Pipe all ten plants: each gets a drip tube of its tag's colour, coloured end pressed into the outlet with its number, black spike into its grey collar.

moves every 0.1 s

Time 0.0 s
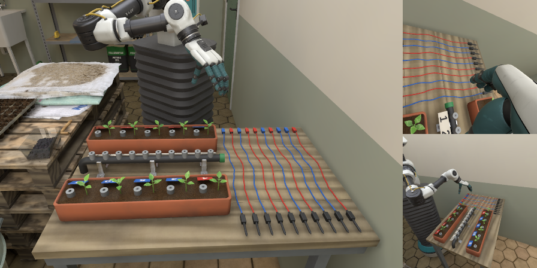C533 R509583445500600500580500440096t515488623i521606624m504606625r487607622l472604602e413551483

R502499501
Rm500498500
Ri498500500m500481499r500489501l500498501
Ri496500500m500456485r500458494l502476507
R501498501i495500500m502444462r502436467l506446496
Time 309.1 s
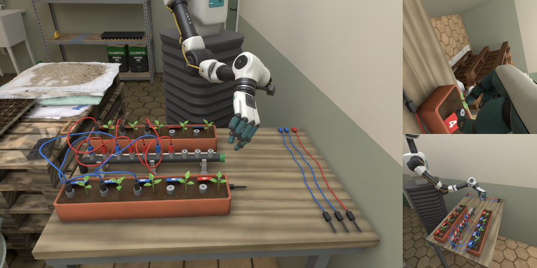C533 R527611403455587479532494406010t515529624i515565626m507543574r491540565l478539559e502583505

R516537496499494508500
R508548499500495506500
R502550500501496505500
R501547501501497504500
R501536501500497503500
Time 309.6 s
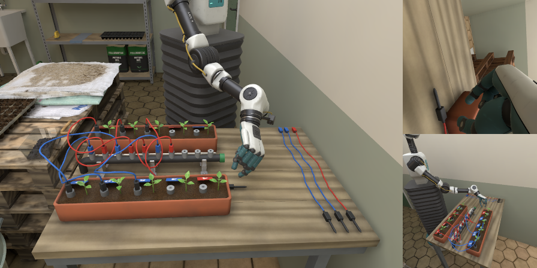C533 R530634402447582477540499408010t515529624i515565626m507543574r491540566l478539559e506581503

R501525502500498502500
R500513502500499501500
hold
hold
hold
R500498501
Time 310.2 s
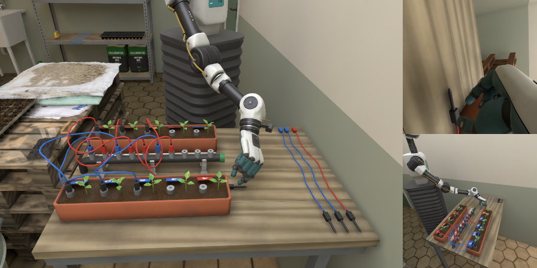C533 R530640402447581476541500409010t515529624i515565626m507543574r491540565l478539559e507580502

R500499501
R497502500500501501500
R494507499500502501500
R491511498500502501500
R490512498500502501500
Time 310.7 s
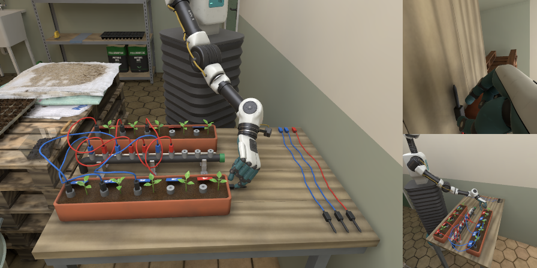C533 R528644401445580477539501408010t515529624i515565626m507543574r491540565l478539559e507578500

R492509498
R495506500
R498502501
R499499501
hold
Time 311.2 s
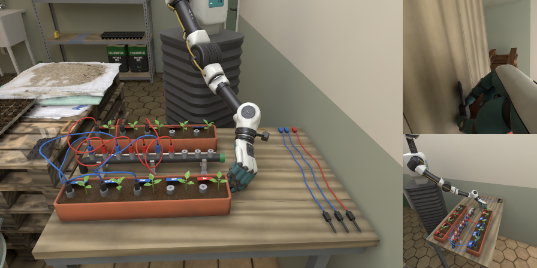C533 R526646401444580478538501408010t515529624i515565626m507543574r491540566l478539559e507576498

hold
Rt500505500i501494500
hold
Rt500505500i501493500
Rt500505500i501492500
Rt500501500
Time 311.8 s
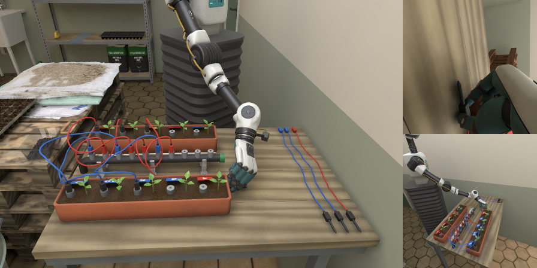C533 R526646400445580477538500408004t515533625i515561627m507543574r491540565l478539559e507576498

Rt500505498i501492497
Rt501511496i502488495m500500497r499500497l501500498
Rt502516494i503485493
Rm500500497l501500497
Rt502515495m500500497r500500497
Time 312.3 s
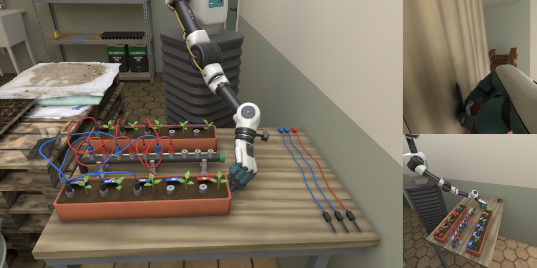C533 R526646400444580477538501408001t515535624i516558626m507543571r490540563l479539557e507576498

R501499503m500500497l501500498
R502498503m500500497r500500497l500500498
R505498505500501499500
R510498508m500500497r500501497l500500498
R513497510501503497500t501510497i501490497m500500497l500501498
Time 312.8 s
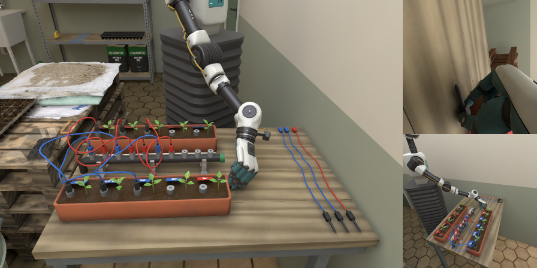C533 R527646402445580478537500407001t515535624i516558625m507544567r490540559l479540554e508576499

R514497510501506494500t502509498i501492498m500500497r500501498
R513497508502510491500t502508498i501493498m500500497r500501498l500501498
R513497507502512489500t502507498i501493498m500501498r500501499l500501499
R513497507502513489500m500501500r500501500
R512497508502513488500
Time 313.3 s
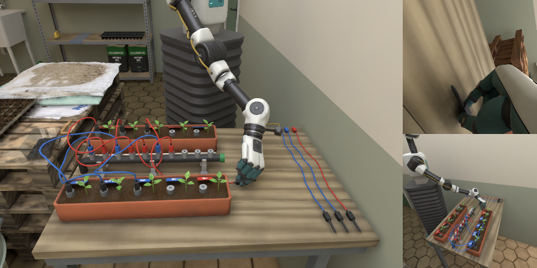C533 R535646406455589489521499402002t514534624i516558626m507544564r490542557l478541552e512574499

R511497508502511489500l501500501
R508497506502509492500
R505498504502506495500
hold
R501498502
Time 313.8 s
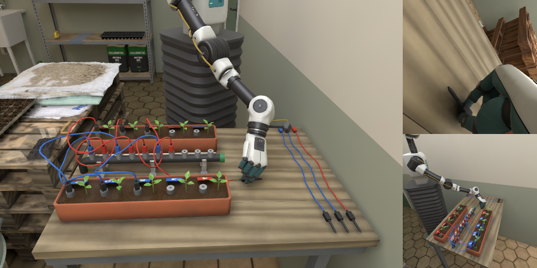C533 R539646408466594498507500400002t514534624i516558626m507545564r490542558l479541553e514572498

Rt503507498
hold
Rm500500501
hold
R500497502
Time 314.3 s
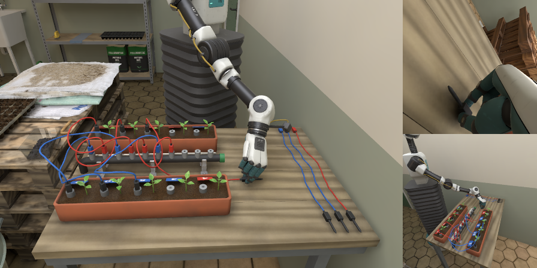C533 R539646408466594498507500400002t515534624i516558626m507545565r490542558l479541553e514572498

hold
hold
R499498502
hold
Rt501506499i501495499
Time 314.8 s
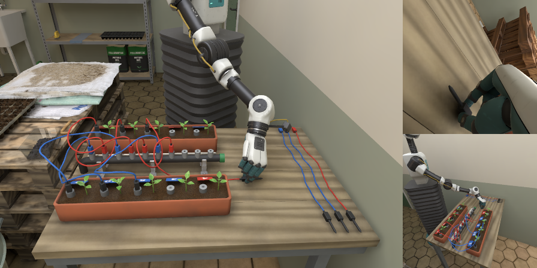C533 R539646409466594498508500400002t516534624i516558626m507545565r490542558l479541553e514573499

Rt500502500i500498500
Rt500499500i500501500
Rt500497500i499503500
Rt500496499i499504499
hold
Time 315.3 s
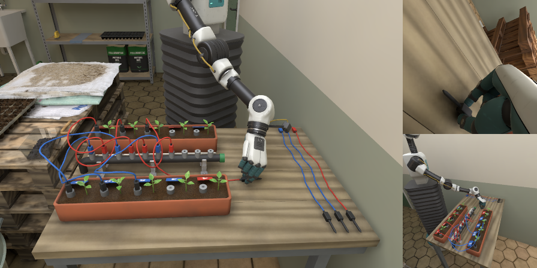C533 R539646409466594498507500400006t515531624i515561626m507545565r490542558l479541553e514573499

Rt500499500i500503500m500499503r500499502l500499502
Ri500502500m500499505r500497503l500499504
Rm499501504r500499506
Rm499501504l500500503
R500498501499500499500m500500502
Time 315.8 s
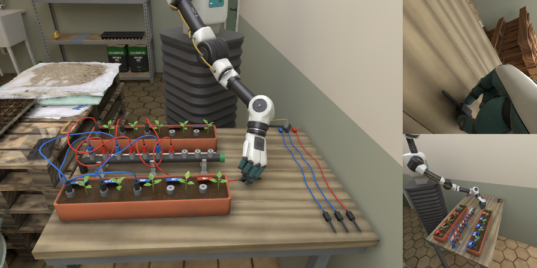C533 R539646409466594498507500400009t515530624i515564626m506545570r490540563l478540557e514573499

R499497501500500496500m500500502r500500502l500500502
R498497502500501492500m500500502r500500502
R497496502500501488500
R496496501500501484500l500499501
R495496500500501482500m500499501
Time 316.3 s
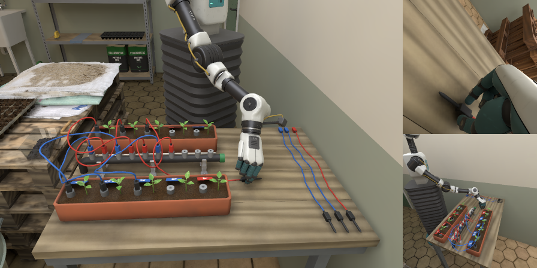C533 R538645409482598498506499400009t515530624i515564626m506544573r490541565l478540559e508580503

R495496501501501481500l501499501
R496496501501501482500m500499501
R496496501500501482500
R495497501500501482500
R495497502500501482500
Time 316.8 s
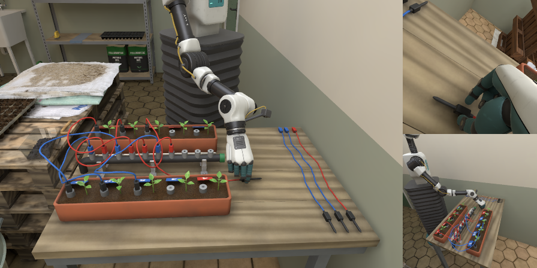C533 R537644409515599499504499400008t515530624i515564626m506543574r490541566l479539560e495586506

R494497501501501482500
R494498501501501482500
R494498501501501481500
R494498502500501482500
R495497501500501485500
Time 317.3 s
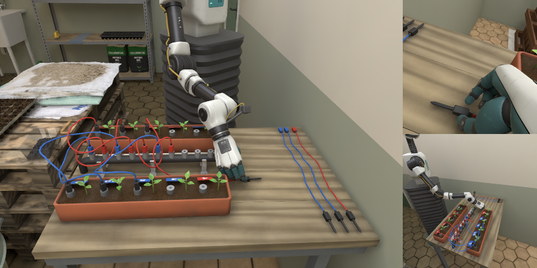C533 R535644409546589500502499400008t515530624i515564626m506543574r490541566l479539560e483590507

R497498501500501489500
R499498501500501494500
hold
hold
R500498501
hold
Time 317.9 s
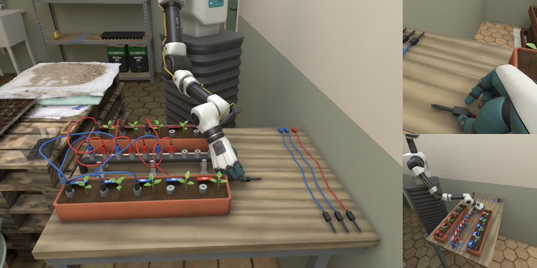C533 R535643409554584500501499400008t515530624i515564626m506543574r490541566l479539560e480590508

R500499501501502499500
R501500502501503498500
R503503502501503498500
R504505502500503499500
R505505501
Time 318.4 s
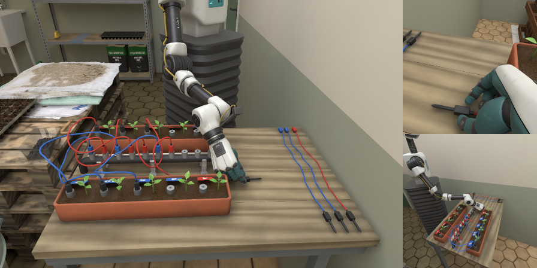C533 R536645409556583499497501400008t515530624i515564626m506543574r490541566l479539560e481590508

R504504501
hold
R500499501500500500500
hold
Rt499499500
Rt499504500i500495500
hold
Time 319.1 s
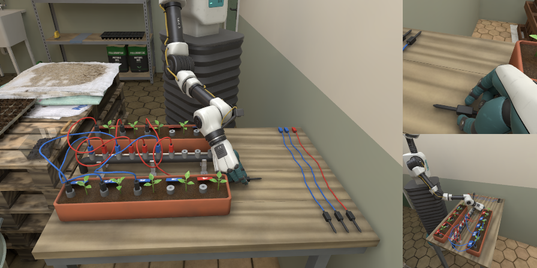C533 R537646409557582498496501400008t516531624i515563626m506543574r490541566l479539560e482590508

Rt499505500i500494500
Rt500505500i501494500
Rt499501500i500497500
Rt500512496i502487495m500500499r500500499l500500499
Rt502524490i505476489m500500497r500500497l500500497
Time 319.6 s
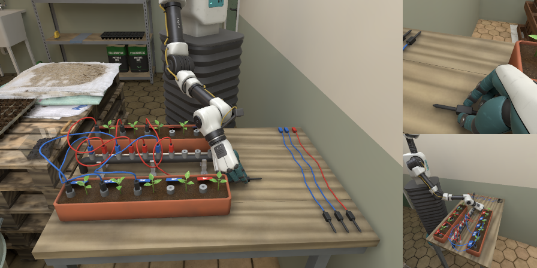C533 R537646409557582498496501400002t516534625i516558626m506543574r490541566l479539559e482590508

Rt503534484i506469483
Rm500500497r500500497
Rt502527489i505476489m500500497r500500497l501501497
Rt501518493i503483493m500500497
Rt500516495i502486495m500500497r500500497
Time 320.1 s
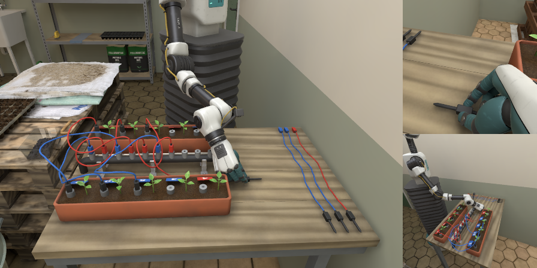C533 R537646409557582498496501400000t516535624i516557625m506544569r490541561l479540555e482590508

R500497501m500500497r500500497l500500498
R500492501i502485494m500500497l500500498
R500487501t501516495m500500497r500501497l500500498
R501480501m500500497l500501498
R501474501t502516494
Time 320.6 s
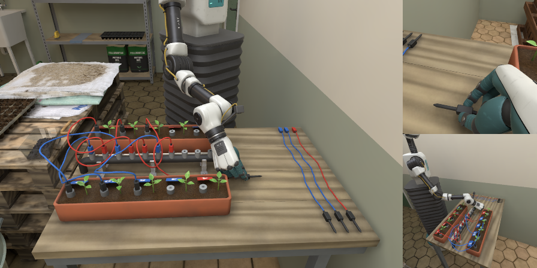C533 R536642409556583498496501400001t515535625i516557625m507544565r491541557l479540552e481590509

R501467501500500502500m500501498r499501499
R501464501500499505500
R501459501499498509500
R501457500498498513500t502519493i503481492r500501499l500501500
R502459500498498516500t502522491i504478490
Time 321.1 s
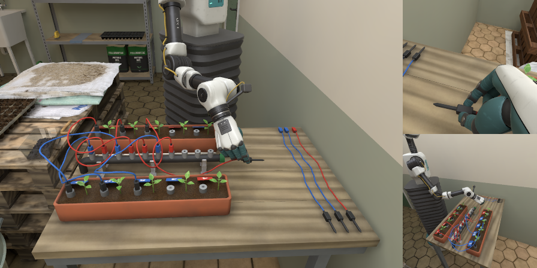C533 R536624408546589498498499400001t516535624i516557625m507545563r490542556l478541551e481590507

R502465500499498515500t503526489i505475488
R501475500500498512500t503529487i505473486
R499485501500499508500t503527489i504474488
Rt502519493i503482492m500501499r500501499l500500499
R500496501t502515495i502485495
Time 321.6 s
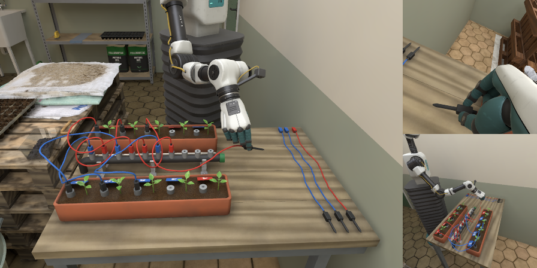C533 R536614408530596498500498400001t516535624i517557626m507545563r490543556l478542551e487587505

Ri502485494r500501500
hold
hold
hold
B500500505
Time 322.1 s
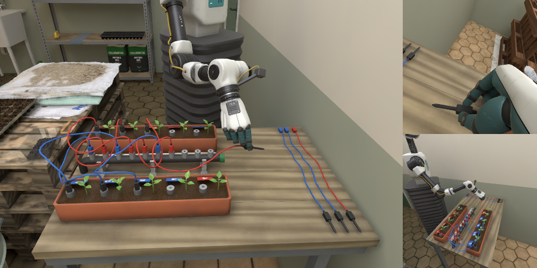C533 R536614408530595498500498400002t516535624i517557626m507546562r490544555l478542550e487587504

B500500518
B500500531
B500500535
B500500524
hold
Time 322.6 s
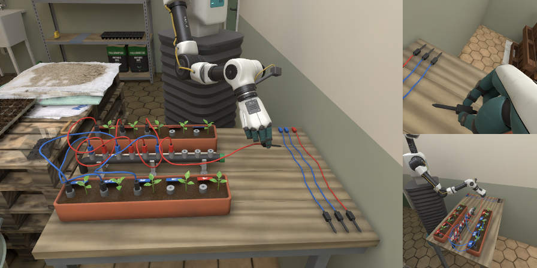C533 R551614411530595500509498400002t516535624i517557626m507546562r490544555l478542550e494587503

Rt503516494l501500501
hold
hold
hold
hold
